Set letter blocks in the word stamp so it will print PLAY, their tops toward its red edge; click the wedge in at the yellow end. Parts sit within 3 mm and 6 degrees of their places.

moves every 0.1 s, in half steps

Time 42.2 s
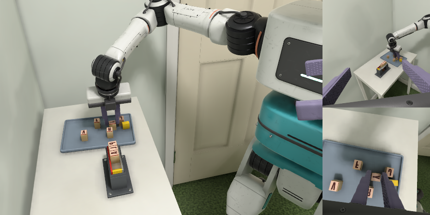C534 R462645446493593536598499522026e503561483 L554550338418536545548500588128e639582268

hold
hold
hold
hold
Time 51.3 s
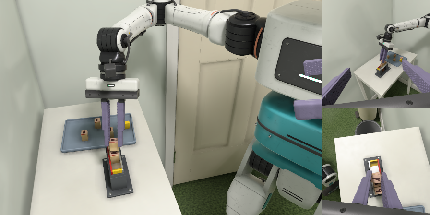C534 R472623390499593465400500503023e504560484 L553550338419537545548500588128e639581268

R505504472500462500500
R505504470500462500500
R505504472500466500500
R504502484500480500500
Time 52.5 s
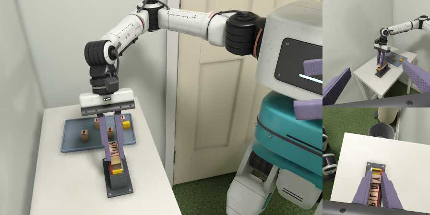C534 R473629384509593465403500476023e497562476 L553550338419537545548500588128e639581268

R500516500
R500514500
R500514500
R500514502
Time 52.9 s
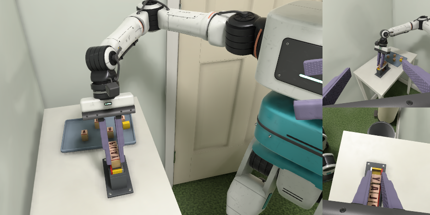C534 R473632384508593465403500476023e497563476 L553550338419537545548500588128e639581268

R500512502
R500510502
hold
hold
hold
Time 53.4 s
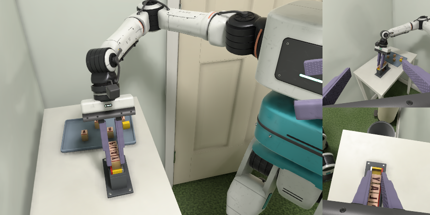C534 R473634384508593465403500476023e497563476 L553550338419537545548500588128e639582268

R500506500500500498511
hold
hold
hold
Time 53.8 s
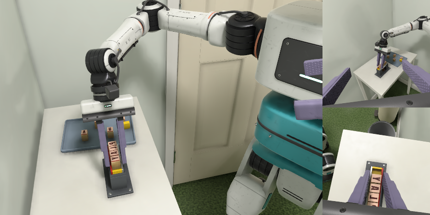C534 R473634384509593465403500476034e497563476 L553550338419537545548500588128e639582268

hold
hold
R500498500
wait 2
R500470502
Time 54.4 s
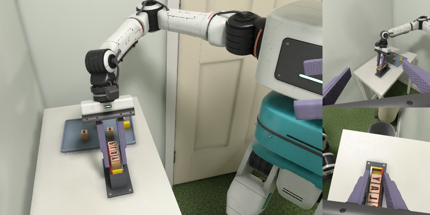C534 R473634384509593466403501476034e497563476 L553550338419537545548500588128e639581268

R500444510504498501500
R502444542510498502500
R503456575514498503500
R504474596516496504500
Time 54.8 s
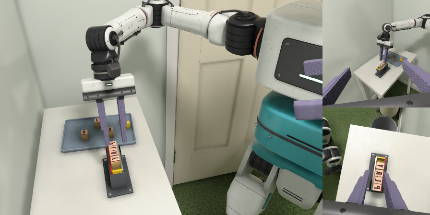C534 R473622396507596472403500474034e500561481 L553550338419537545548500587128e639582268

R504492602516496504500
R502504603516498504500e549496545
R501510605516498504500e550498541
R502524601517496504500e549498536
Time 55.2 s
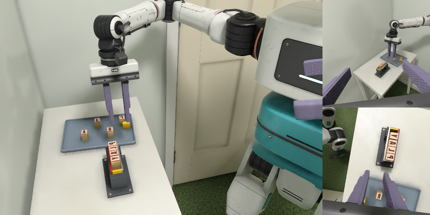C534 R474623419504599484404500472034e512559491 L553550338419537545548500587128e639582268

R504538596517496504500
R503550591517498504500
R502556585516498504500
R503552573514496503500
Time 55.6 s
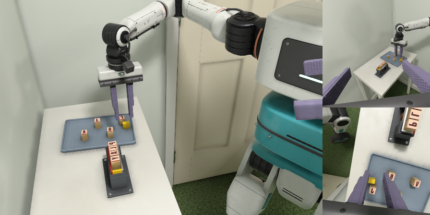C534 R474635438502600496405500470034e521557497 L553550338419537545548500588128e639582268

R502540560512498503500
R500522533
R500506510
hold
hold
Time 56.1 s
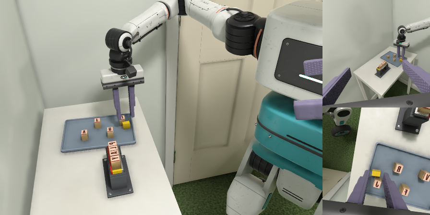C534 R474639444501600499405500470034e524556498 L553550338419537545548500588128e639582268

R500524500501498502500
R500546500
R500546500
R498534500e491508496
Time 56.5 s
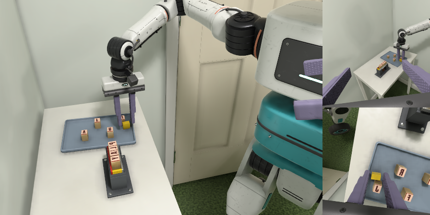C534 R474646444500600500405500469034e523556497 L553550338419537545548500588128e639582268

R500518500
hold
hold
R500500500500500500466
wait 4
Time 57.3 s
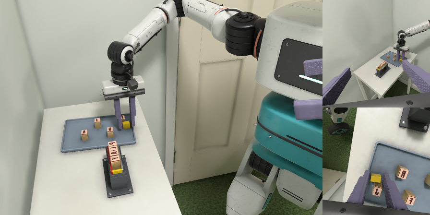C534 R474648444500600500405500469034e522557497 L553550338419537545548500588128e639582268

hold
hold
hold
hold
hold
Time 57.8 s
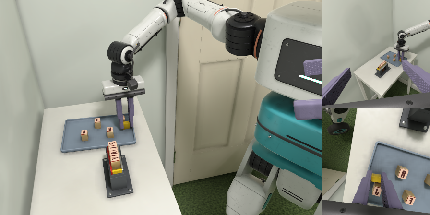C534 R474648444500600500405500469023e522557497 L553550338419537545548500588128e639582268

R500468500
R500434498
R501414488500502500500
R501412471
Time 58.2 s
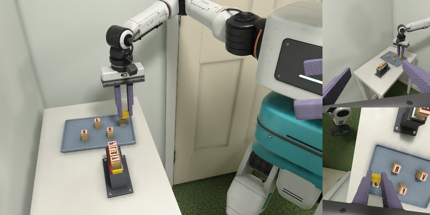C534 R474634443499600500405499470023e525556498 L553550338419537545548500588128e639582268

R499428446500502498500
R498448421500504498500
R498468405
R500484399500502500500
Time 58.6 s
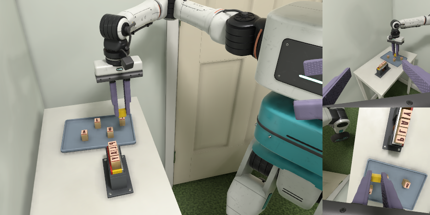C534 R474623425500600500404500472023e513558492 L553550338419537545548500588128e639582268

R500496397500502500500
R500500397500504500500
R498502397
R498504399498502500500e439510421
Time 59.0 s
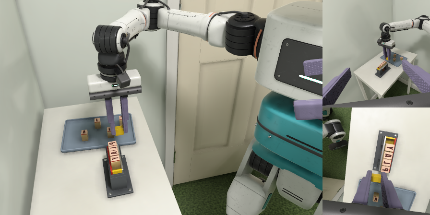C534 R474623402500600501404501474023e496562476 L553550338419537545548500588128e639581268

R499504401498502500500e445504421
R498506405498502501500
R499508419500502502500
R500508440
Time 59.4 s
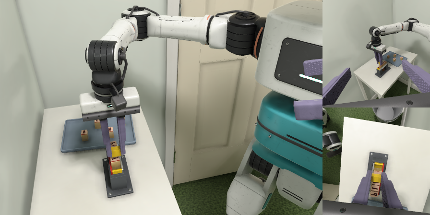C534 R474625383500600501403500475023e486564458 L553550338419537545548500588128e639581268

R501504469498502500500
R500500492
hold
hold
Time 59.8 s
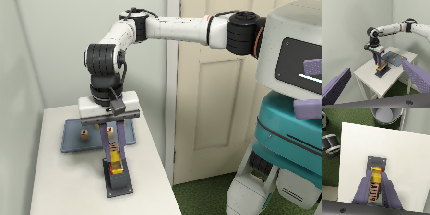C534 R474625381500600500403500476023e485564455 L553550338419537545548500588128e639581268

R500514500500498502500
R498528500
R498528500
R500520500
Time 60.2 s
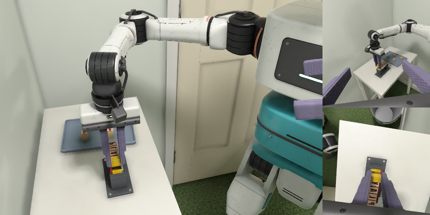C534 R474630381500600500403500475023e485565455 L553550338419537545548500588128e639581268

R500516500
R500514500
R500516500
R500512500
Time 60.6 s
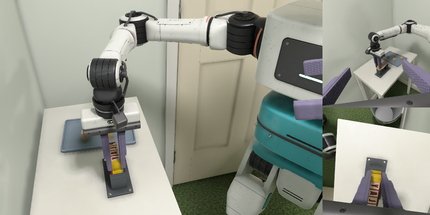C534 R474633381500600500403500475023e485566455 L553550338419537545548500588128e639581268

R500510500
R500508500
hold
hold
R500510500
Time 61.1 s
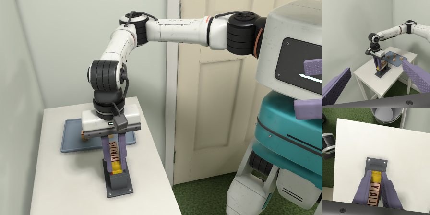C534 R474634381499600500403499475023e485567455 L553550338419537545548500588128e639581268

R500516500
R500522500
R500528500
R500534500
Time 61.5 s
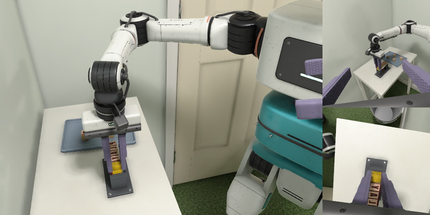C534 R474634381499600500403499475023e485567455 L554550339418536545548500588128e639582268

R500536502
R500538502
hold
hold
R500528502
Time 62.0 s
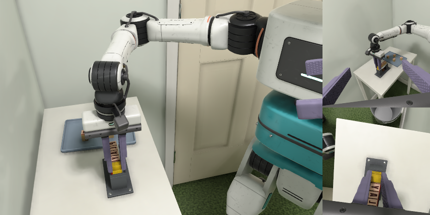C534 R474634381499600500403499475023e485567455 L554550339418536545548500588128e639582268

R500518502
R500510500
R500502500
R500498500
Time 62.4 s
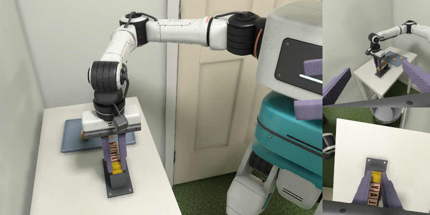C534 R474634381499600500403499475023e485567455 L553550338419537545548500588128e639582268

R500494500
hold
hold
hold
R498502500
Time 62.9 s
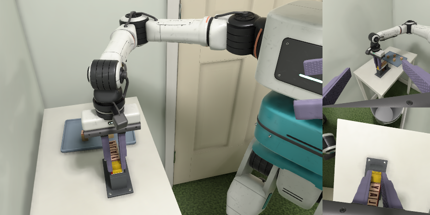C534 R474634381500600500403500475023e485567455 L553550338419537545548500588128e639581268

R500506500502500500521
hold
hold
hold
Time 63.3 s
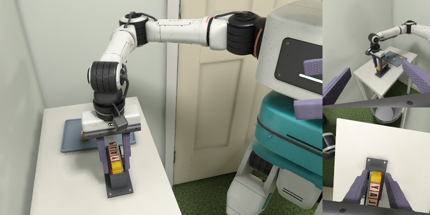C534 R474634381499600500403500475044e485567455 L553550338419537545548500588128e639581268

R500498500
R500480500
R500458500500500500540
R503440503500500500540
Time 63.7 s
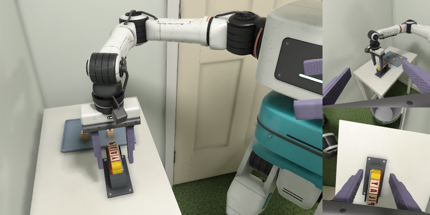C534 R474628381499600500403499475076e485566455 L553550338419537545548500588128e639581268

R509428506500500500535
R515422508
R520422511e499474504
R520432511e501476502
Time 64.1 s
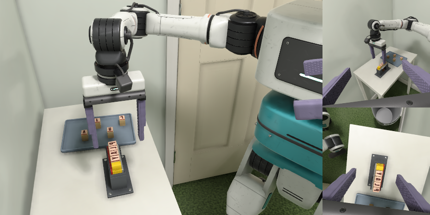C534 R478611383499600500403499475100e485561455 L553550338419537545548500588128e639581268

R518446511e502480500
R511472507e500492500
R503492503
hold
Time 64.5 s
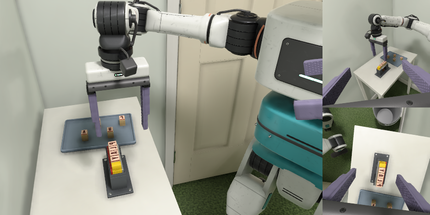C534 R480606384499600500403499475100e485559456 L553550338419537545548500588128e639581268

hold
hold
hold
hold
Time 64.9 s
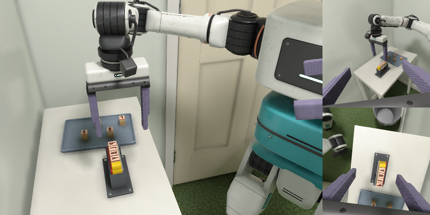C534 R480606384499600500403499475100e485559456 L553550338419537545548500588128e639581268

hold
hold
hold
hold
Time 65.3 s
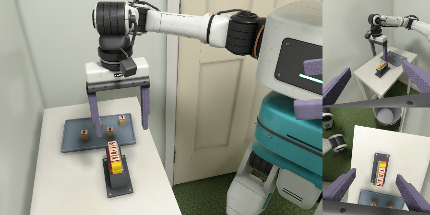C534 R480606384499600500403499475100e485559456 L553550338419537545548500588128e639581268

done
